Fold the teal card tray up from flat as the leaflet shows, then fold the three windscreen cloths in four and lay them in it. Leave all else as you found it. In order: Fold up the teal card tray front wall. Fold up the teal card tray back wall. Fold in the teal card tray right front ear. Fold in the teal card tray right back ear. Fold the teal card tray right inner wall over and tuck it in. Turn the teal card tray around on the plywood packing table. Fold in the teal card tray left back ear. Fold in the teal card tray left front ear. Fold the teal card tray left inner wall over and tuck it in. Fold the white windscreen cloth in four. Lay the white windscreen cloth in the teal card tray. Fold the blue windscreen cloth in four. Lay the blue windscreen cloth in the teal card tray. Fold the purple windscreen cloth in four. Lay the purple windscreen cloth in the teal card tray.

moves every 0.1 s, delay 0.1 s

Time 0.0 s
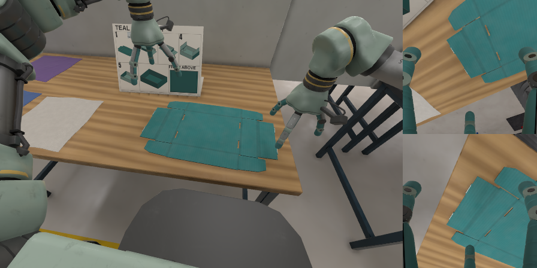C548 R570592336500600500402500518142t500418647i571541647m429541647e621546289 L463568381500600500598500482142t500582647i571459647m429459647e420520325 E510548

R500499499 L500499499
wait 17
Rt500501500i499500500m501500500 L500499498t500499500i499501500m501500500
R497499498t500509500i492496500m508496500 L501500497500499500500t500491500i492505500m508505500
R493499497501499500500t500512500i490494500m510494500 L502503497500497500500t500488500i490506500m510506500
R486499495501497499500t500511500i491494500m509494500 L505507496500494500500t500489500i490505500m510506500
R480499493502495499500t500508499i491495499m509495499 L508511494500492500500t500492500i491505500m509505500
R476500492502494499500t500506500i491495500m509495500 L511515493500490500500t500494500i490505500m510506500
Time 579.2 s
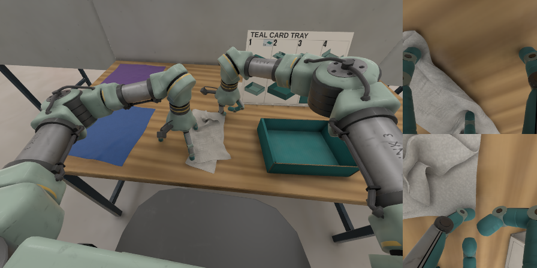C549 R524612382502598518561485577010t500501647i517509608m483509609e566540317 L482612343497600500400497506142t500582646i571459647m429459647e416564326 E509549

R510499508502502500500
R510499507
R509499505
R508497503501502500500
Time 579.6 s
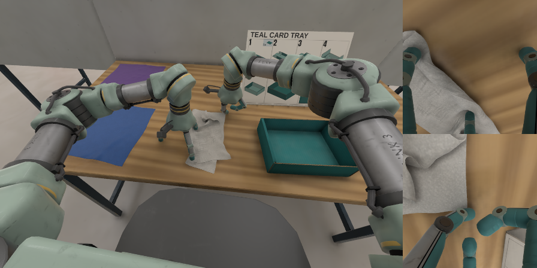C549 R527613385502598519563483576010t500501647i517509608m483509609e566541317 L482612343497600500400497506142t500582646i571459647m429459647e416564326 E509549

R507495501501503500500 Lm502502500
R507490499501504500500
R507484498501505501500
R507479497501506501500
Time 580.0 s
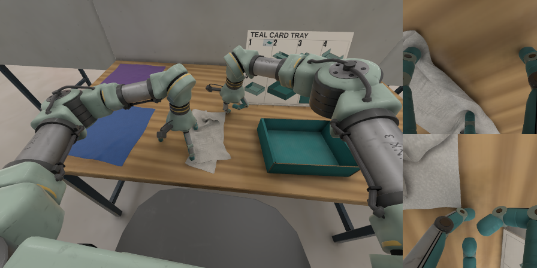C549 R529611385503598520565483574010t500501647i517509608m483509609e568540316 L482613343497600500400497506142t500582646i571459646m429459646e416564326 E509549

R507476496500507502500
R506476493499509502500
R507476489498513503500 Lm502502502
R506477483497515503500
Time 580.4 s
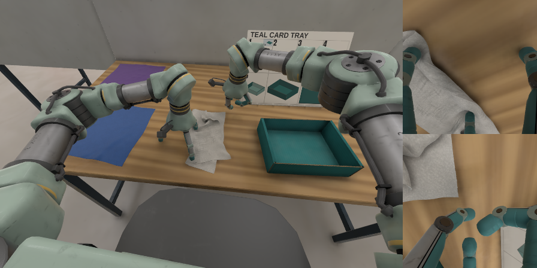C549 R531605384503598520571484569010t500501647i517509608m483509609e570535315 L482613343497600499400497506142t500582646i571459646m429459646e416564326 E509549

R506478476497517503500
R506478470497517503500 Li497504502
R507479466497517503500
R506481467497514503500e524489491
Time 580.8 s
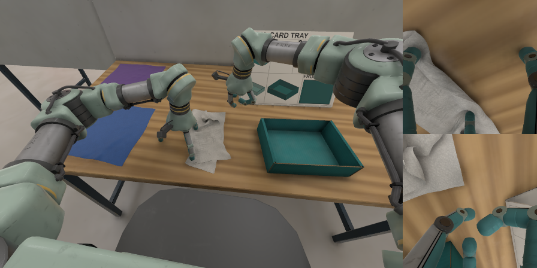C549 R533598378503599517582488556010t500501647i517509608m483509609e577530313 L482612343497600500400497506142t500582646i571459647m429459647e416564326 E509549

R505485472497511503500
R503490480498508502500
R502494488
hold
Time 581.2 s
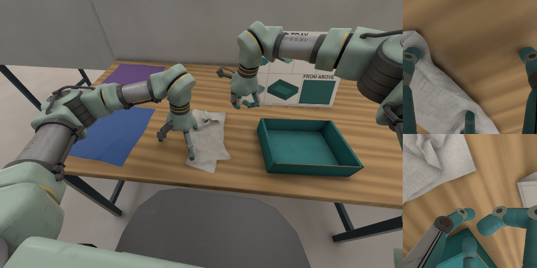C549 R535594370502599514588492546010t500501647i517509608m483509609e582527311 L482613343497600500400497506142t500582646i571459647m429459647e416564326 E509549

hold
hold
hold
R496500498500499500500
R491500496500498501500
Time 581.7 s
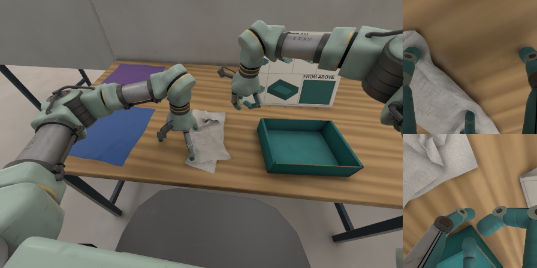C549 R535594369502599514589492545010t500501647i517509608m483509609e582527311 L482613343497600500400497506142t500582646i571459647m429459647e416564326 E509549

R483502493500496502500
R476503490499494503500 Lm501501501
R470505488499493504500
R468506487499492504500
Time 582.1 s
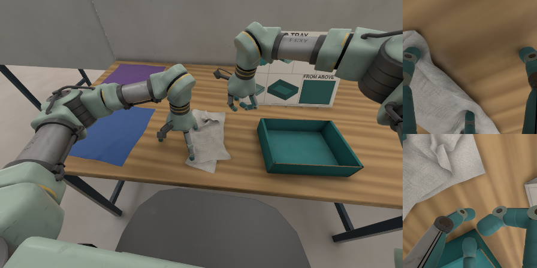C549 R529595367499599513586494550010t500501647i517509608m483509609e581528311 L482613343497600500400497506142t500582646i571459647m429459647e416564326 E509549

R469507487499492505500
R470508488499492505500
R472509489499491505500
R474509491499491505500
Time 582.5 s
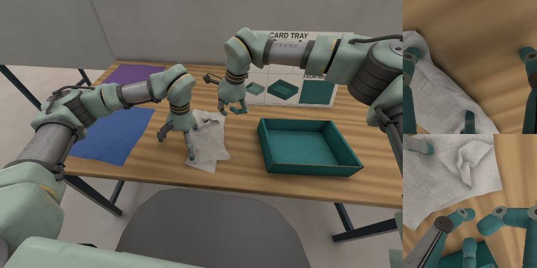C549 R519597363493599512582499557010t500501647i517509608m483509609e578531313 L482613343497600500400497506142t500582646i571459647m429459647e416564326 E509549

R477510492499491504500
R479510494499492504500 Lm501501500
R482511496499492504500
R485512497498492505500
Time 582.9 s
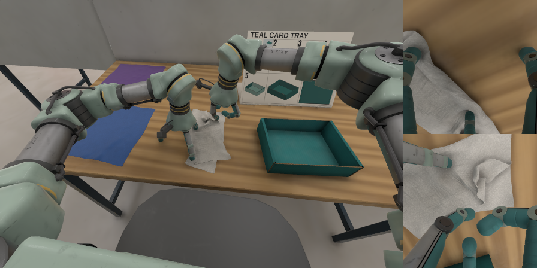C549 R512601361488599510577503564010t500501647i517509608m483509609e576534314 L482613343497600500400497505142t500582646i571459647m429459647e416564326 E509549

R487513499498493504500 Li497504502
R489515500498494504500
R490517500498495503500
R491519501498496503500
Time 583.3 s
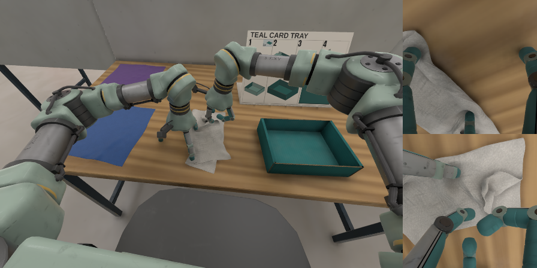C549 R508605361483598507572508569010t500501647i517509608m483509609e574538315 L482613343497600500400497505142t500582646i571459647m429459646e416564326 E509549

R493518501498496503500
R494517501
R496512501499497502500
R497509501499497500500
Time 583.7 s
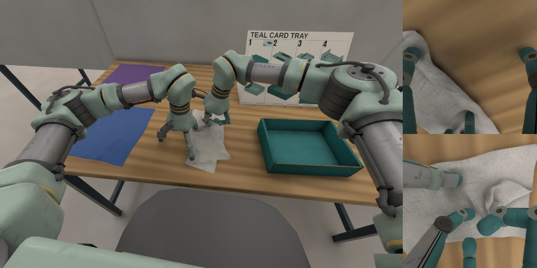C549 R506611362481598504569511571010t500501647i517509608m483509609e572543316 L482613343497600500400497505142t500582646i571459647m429459646e416564326 E509549

R499504503500497499500
R500501505500497497500
R500500507501497495500
R501499509501497494500 Lm500502501
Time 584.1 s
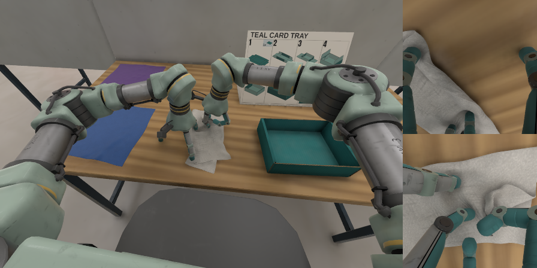C549 R506612363482598503567510574010t500501647i517509608m483509609e570543316 L482613343497600500400497505142t500582646i571459647m429459646e416564326 E509549

R501499511502497494500
R501498513502497495500
R501498513502497495500 Lm501502501
R502499513502498495500 Li498504502
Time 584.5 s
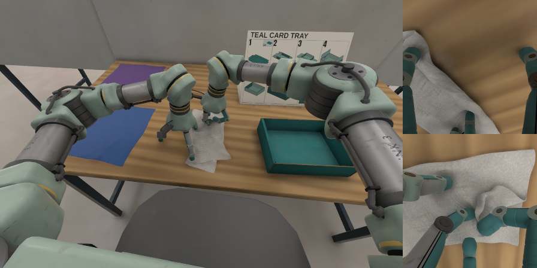C549 R506612367488599504565504576010t500500647i517509608m483509609e565542317 L482613343497600500400497506142t500582646i571459647m428459647e416564326 E509549

R502499512502499495500
R502499511502499495500
R503499510502500495500
R504499510502501496500 Li497504501m502502501
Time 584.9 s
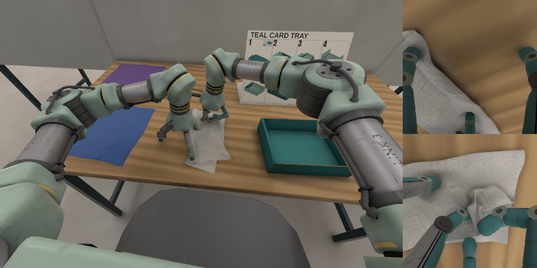C549 R507612371493600506564500577010t500500647i517509608m483509609e560541317 L482613343497600500400497505142t500582646i571459647m428459647e416564326 E509549

R505499510503502496500
R506500510503502497500
R507500509503502496500t500500499 Lm503502501
R508500509503503497500t500501499
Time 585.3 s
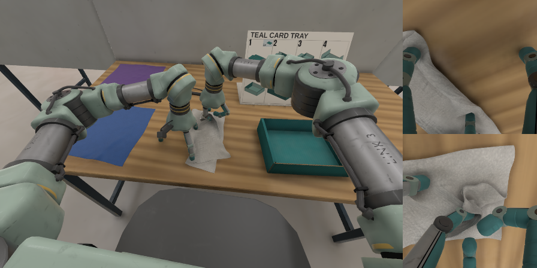C549 R508612374497600509566496575011t500499647i517509608m483509609e557541317 L482613343497600500400497505142t500582646i571459646m427459646e416564326 E509549

R509500509503503496500 Lm504502502
R509501509503503497500 Lm505502502
R509500508503502497500t500503499
R508499507503502498500 Lm506502502
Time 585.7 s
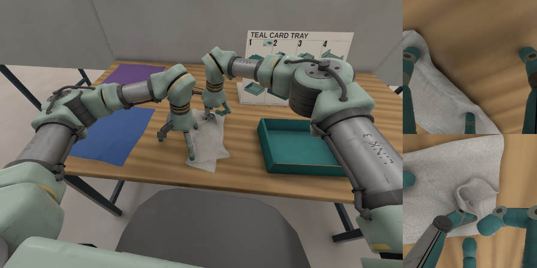C549 R511612377501599511567491573010t500500647i517509608m483509609e556541317 L482613343497600500400497505142t500582646i572459646m427459646e416564326 E509549

R509499506503503499500
R509499506503503500500 Lm506502502
R510499506503504500500
R510499505503503500500 Lm506502503
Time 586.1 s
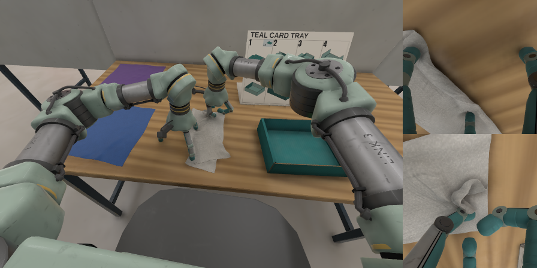C549 R513612379502599514569488571010t500501646i517509608m483509609e557541317 L482613343497600500400497505142t500582646i572459646m428459646e416564326 E509549

R510499504503503500500t500499500 Li496504503
R510499504503503500500
R511499505503503501500
R511499505503503501500 Lm506502502
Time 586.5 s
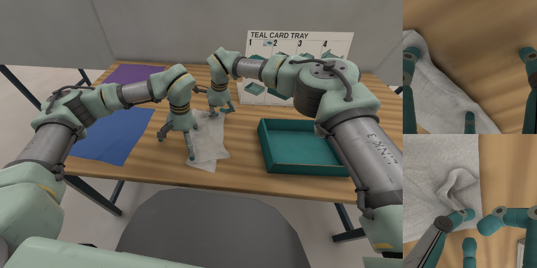C549 R516612381503598517572486568010t500500646i517509608m483509609e559541317 L482613343497600500400497505142t500582646i572459647m429459647e416564326 E509549

R511499505502503500500 Li495505502
R510499505502502500500
R510499506502501500500
R510499507502501500500 Li495504502
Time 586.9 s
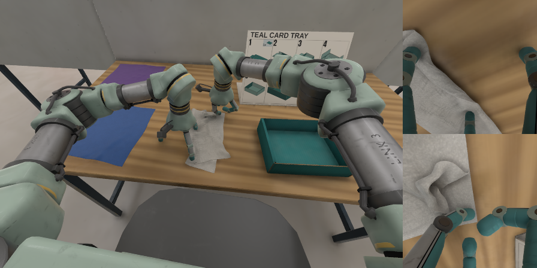C549 R519612383503598519573485566010t500500646i517509608m483509609e561541317 L482613343497600500400497505142t500582646i571459646m429459647e416564326 E509549

R511499507502500500500
R511499508502500500500
R511500507502500500500
R510500507502500500500
